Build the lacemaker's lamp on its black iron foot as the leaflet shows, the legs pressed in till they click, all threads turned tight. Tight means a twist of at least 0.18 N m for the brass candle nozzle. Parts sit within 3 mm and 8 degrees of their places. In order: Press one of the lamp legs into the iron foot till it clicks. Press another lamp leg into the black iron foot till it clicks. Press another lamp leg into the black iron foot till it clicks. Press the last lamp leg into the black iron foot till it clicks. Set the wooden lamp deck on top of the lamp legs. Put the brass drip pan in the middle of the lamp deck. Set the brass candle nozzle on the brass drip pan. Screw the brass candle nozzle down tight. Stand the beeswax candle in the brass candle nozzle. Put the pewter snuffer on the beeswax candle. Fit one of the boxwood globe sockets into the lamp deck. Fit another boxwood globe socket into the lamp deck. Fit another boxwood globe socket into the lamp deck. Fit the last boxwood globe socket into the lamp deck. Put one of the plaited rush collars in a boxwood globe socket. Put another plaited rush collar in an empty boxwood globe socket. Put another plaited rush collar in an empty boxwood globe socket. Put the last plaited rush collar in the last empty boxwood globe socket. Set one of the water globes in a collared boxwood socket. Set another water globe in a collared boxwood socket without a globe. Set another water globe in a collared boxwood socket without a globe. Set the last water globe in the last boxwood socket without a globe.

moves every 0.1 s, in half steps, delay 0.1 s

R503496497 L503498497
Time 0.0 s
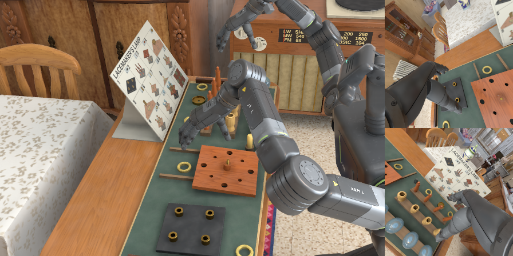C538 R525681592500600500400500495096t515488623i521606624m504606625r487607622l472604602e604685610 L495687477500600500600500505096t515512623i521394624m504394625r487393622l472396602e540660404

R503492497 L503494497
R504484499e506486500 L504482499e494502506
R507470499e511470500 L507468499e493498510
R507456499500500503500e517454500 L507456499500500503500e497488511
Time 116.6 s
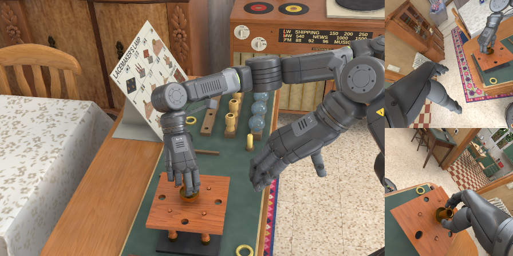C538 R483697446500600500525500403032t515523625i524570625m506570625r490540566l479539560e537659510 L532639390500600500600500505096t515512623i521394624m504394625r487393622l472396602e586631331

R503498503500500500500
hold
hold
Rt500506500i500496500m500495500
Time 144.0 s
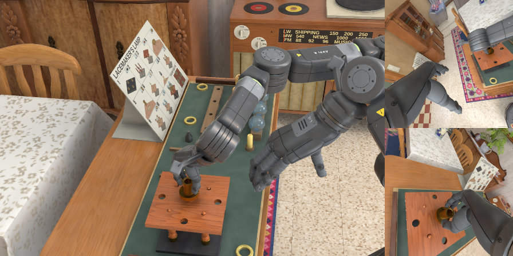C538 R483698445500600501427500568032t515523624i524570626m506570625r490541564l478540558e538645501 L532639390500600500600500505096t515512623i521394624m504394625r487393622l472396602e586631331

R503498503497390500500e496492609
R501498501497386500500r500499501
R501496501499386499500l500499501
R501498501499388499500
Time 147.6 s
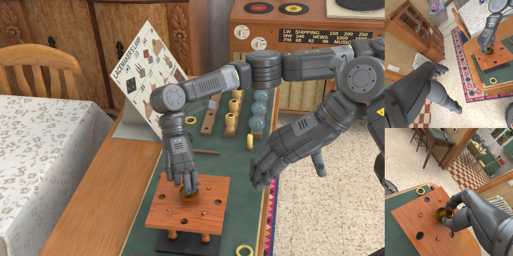C538 R483698446500600501519501402019t515528624i524562625m505563625r490540559l479539554e537656515 L532639390500600500600500505096t515512623i521394624m504394625r487393622l472396602e586631331

R501498504500576500500
R503498503499588501500e510480578
R501498501499590501500t502517495r499501499l500501499
R503496503499588501500
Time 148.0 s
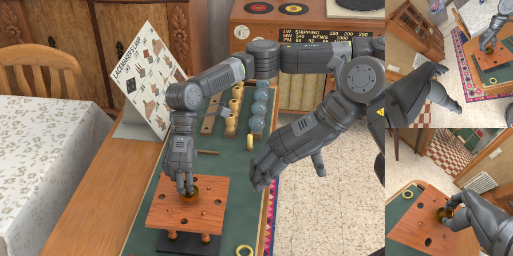C538 R483698446500600501469501405019t514529624i524562625m505563625r491540557l479540553e538653529 L532639390500600500600500505096t515512623i521394624m504394625r487393622l472396602e586631331

R501496501500590500500
R501498501500590500500t503517495r500502499l500501499e500480497 Le500498500
R503498500500594500500e496506479
R501498501499606499500
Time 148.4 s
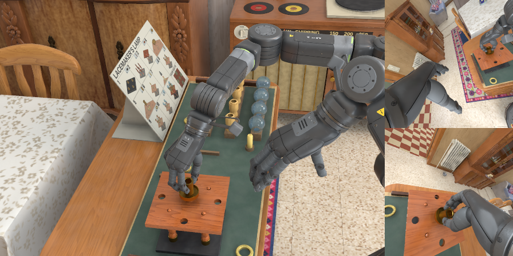C538 R483698446500600501421501439019t514529624i524562625m505563625r490542556l478541552e539649530 L532639390500600500600500505096t515512623i521394624m504394625r487393622l472396602e586631331

R501498501500614500500
R503498500500616500500
R503498500501616501500
R503498503501616499500e496488388
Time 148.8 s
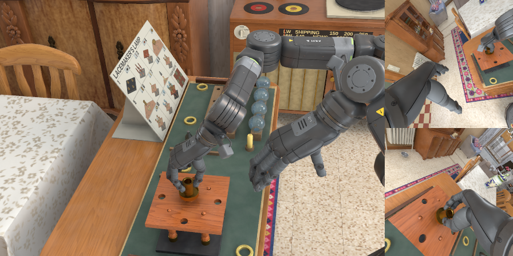C538 R483698446500600499400501509019t514529624i524562625m505564625r490543556l478542551e537648516 L532639390500600500600500505096t515512623i521394624m504394625r487393622l472396602e586630331

R503498503501612499500
R503496503501602499500
R504498501501586499500
R504498501501566499500
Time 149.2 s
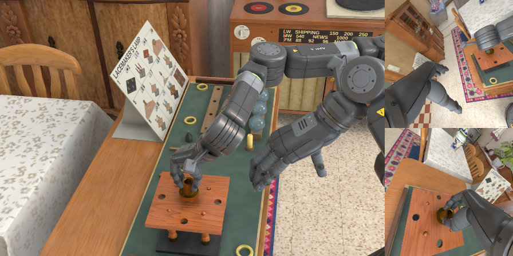C538 R482698446500600499430500572019t514529624i524562625m505564625r490543556l478542551e538648496 L532639390500600500600500505096t515512623i521394624m504394625r487393622l472396602e586630331

R504498501501542499500
R506498503500520500500
Rt505517495
hold
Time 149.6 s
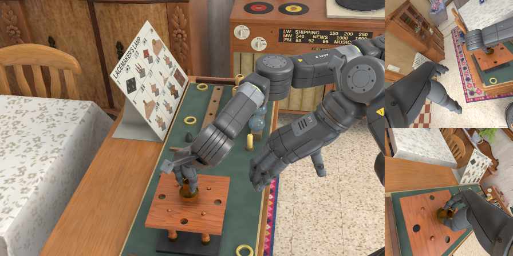C538 R482698446500600500451500587019t514529624i524562625m505564625r490543556l478542551e540649490 L532639390500600500600500505096t515512623i521394624m504394625r487393622l472396602e586630331

hold
hold
Rt502516495
Rt501508498i499495499m500496499
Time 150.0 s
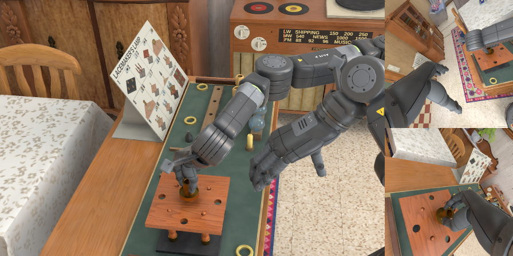C538 R483698446500600500451500587020t515528624i525563626m505564626r490543556l478542551e540649490 L532639390500600500600500505096t515512623i521394624m504394625r487393622l472396602e586630331

Rt500499500i500499500m500500501
Ri500501500m500501500
Rt500498500i500501500m500502500
Rt500498500i500502500m500502499
Rt500497500i500503500m500503500
Rt500497500i499507499m500504499r500498503l500500502
Ri499505499m500504500r500498507l500499503
Rm501502500
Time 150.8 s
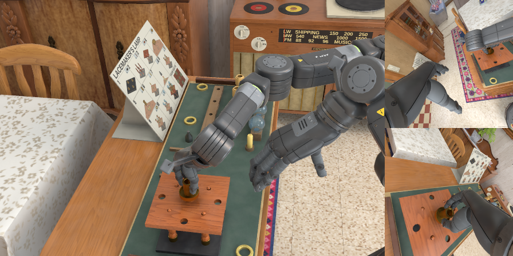C538 R483698446500600500451500587029t515524624i524569625m505569625r490542558l478542552e540649490 L532639390500600500600500505096t515512623i521394624m504394625r487393622l472396602e586630331

Rr500500503l501498505
R501498501500490500500r500500502l501499503e499492507
R501496501500472500500r500500502l500500503e493486527
R501496504500448500500r500499503l500500502
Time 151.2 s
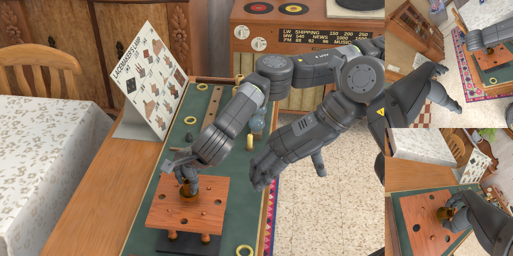C538 R483698445500600500447500585032t515524624i524571625m506570625r490541563l479540557e539648492 L532639390500600500600500505096t515512623i521394624m504394625r487393622l472396602e586631331

R501496504499426499500r500500502
R501498504499408499500r500500502
R503498503500396500500i500499500l501500501e493492600
R503496503499388501500
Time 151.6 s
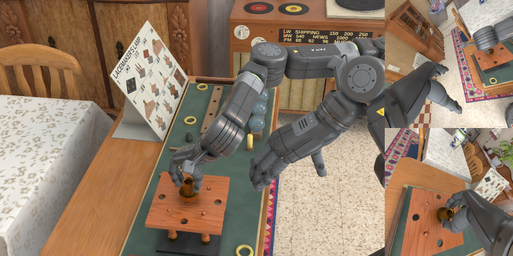C538 R483698446501600500412501547032t515524624i524571625m506570625r490540566l478540559e537646509 L532639390500600500600500505096t515512623i521394624m504394625r487393622l472396602e586631331

R503496503499386501500l500499501
R503498503497386500500e508512593
R501498501499388499500
R501498501499392499500e510512552 Le500500500
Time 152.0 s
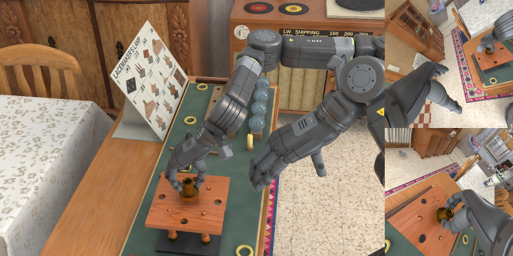C538 R483698446501600501404501473031t515524624i524570625m506570625r490540566l478539560e538648527 L532639390500600500600500505096t515512623i521394624m504394625r487393622l472396602e586631331

R500496503497400500500
R500496503496406501500
R500498503497410500500
R501498501497408500500
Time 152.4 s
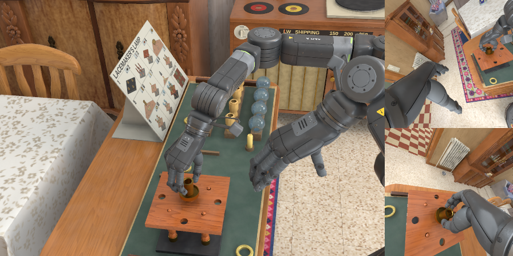C538 R483698446500600501441501419031t515524624i524570625m506570625r490540566l478539560e539653531 L532639390500600500600500505096t515512623i521394624m504394625r487393622l472396602e586631331

R501498501499408501500
R501498501499408501500
R501498501500416500500
R503498500500432500500
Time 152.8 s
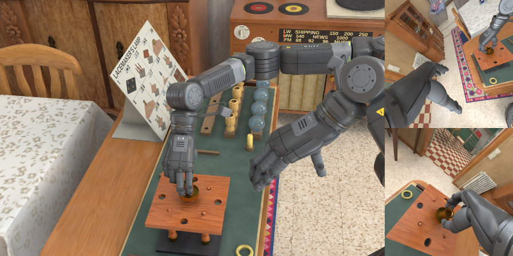C538 R483698446500600500498500400031t515524624i524570625m506570625r490540566l478539560e537657519 L532639390500600500600500505096t515512623i521394624m504394625r487393622l472396602e586631331

R504498501499456501500
hold
R503498506500494500500
hold
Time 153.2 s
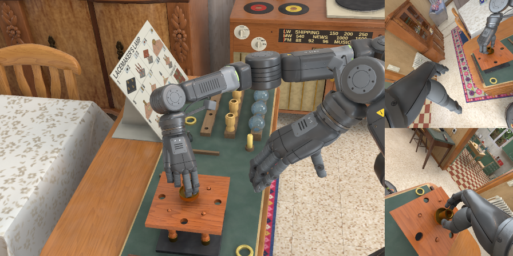C538 R483698445500600499524500403031t515524624i524570625m506570625r490540566l478539560e537657512 L532639390500600500600500505096t515512623i521394624m504394625r487393622l472396602e586631331

hold
Rt500502500i500499500m500497500
Rt500504500i500497500m500495500
Ri500497500m500495500
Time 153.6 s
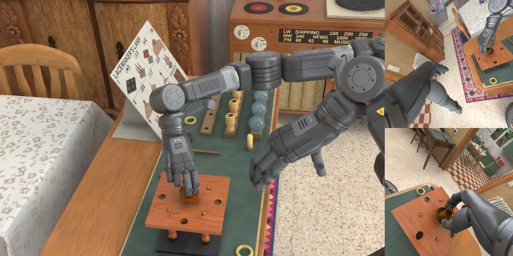C538 R483698446500600500525500403030t515524624i524569625m506569625r490540566l478539560e537657511 L532639390500600500600500505096t515512623i521394624m504394625r487393622l472396602e586631331

Rt500504500i500496500m500495500
Rt500499500i500497500m500495500
Ri500497500m500499500
Ri500496500
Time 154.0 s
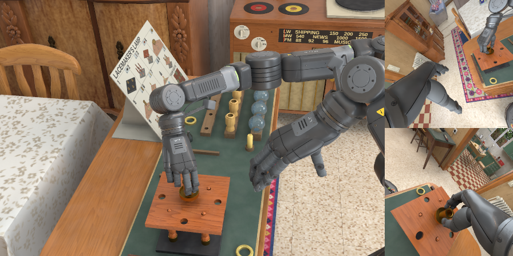C538 R483698446500600500525500403024t515525624i524564625m507564626r490540566l478539560e537657511 L532639390500600500600500505096t515512623i521394624m504394625r487393622l472396602e586631331

Rm500501499
Ri500496500
Rt500506499i499499500m500496499r500500499l501500499
Rt501511498i499497499m500494499r500500497l501500497
Rt501508499i499498499m500495499
Rt501509498i499496498r500500497
Rt501510498m499494498r500500497l501501497
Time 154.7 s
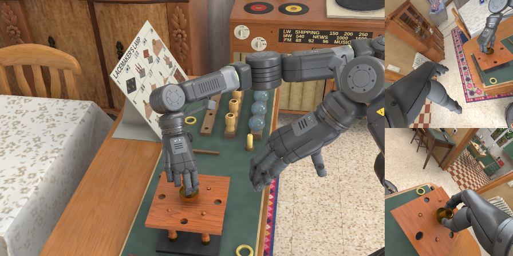C538 R483698446500600500525500403022t515527624i524563625m507563625r490540563l479539557e537657511 L532639390500600500600500505096t515512623i521394624m504394625r487393622l472396602e586631331

Ri499495498
Rr500500497
R503498503500502500500r500500497l500500498
R500498503500518500500l500500498e501498524
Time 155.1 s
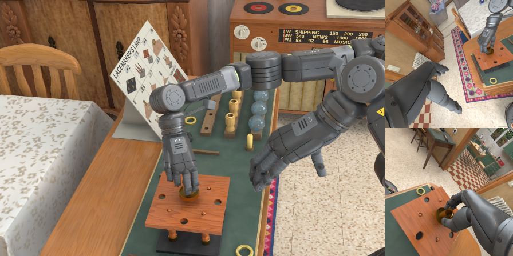C538 R483698446500600500524500403021t515527624i523563625m506563625r490540560l479540554e537657511 L532639390500600500600500505096t515512623i521394624m504394625r487393622l472396602e586631331

R500498503500536500500t500510497r500501497l500500498
R501496504501562501500
R501498504500580500500t500512497i499494499m500493497l500501499e508492582
R501498504499588501500t500514497m500492497r499501499
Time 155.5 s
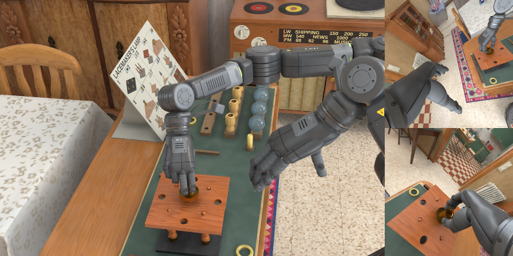C538 R483698446500600501488501401021t515527624i523563625m506563625r491541557l479540552e538656524 L532639390500600500600500505096t515512623i521394624m504394625r487393622l472396602e586631331

R503498503499590501500t501515496i499493498m500491496l500501499
R503498503500588500500r499501499l500501499
R501498501500590500500r500501499
R501498501500590500500
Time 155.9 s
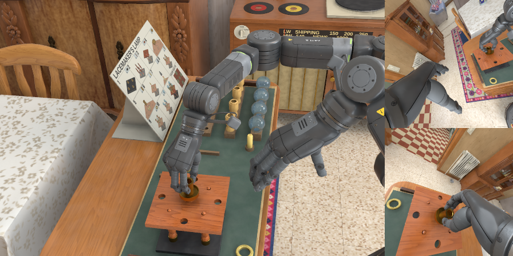C538 R483698446501600501435501424020t515528624i523563625m506563625r490542556l478541551e539650531 L532639390500600500600500505096t515512623i521394624m504394625r487393622l472396602e586631331

R503498503501596501500
R503498503500602500500
R503498503500610500500
R503498503500614500500
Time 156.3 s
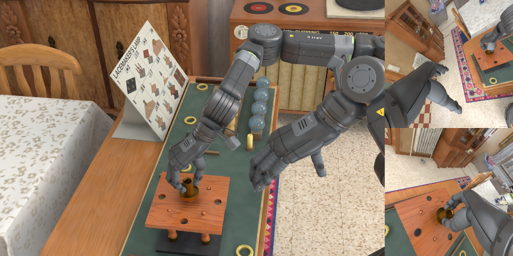C538 R483698446501600500402501481020t515528624i524563625m506563625r490542556l478541551e538645524 L532639390500600500600500505096t515512623i521394624m504394625r487393622l472396602e586631331

R501498501503616500500
R503498500503616500500
R504498501503612500500e506504384
R504498501500602500500
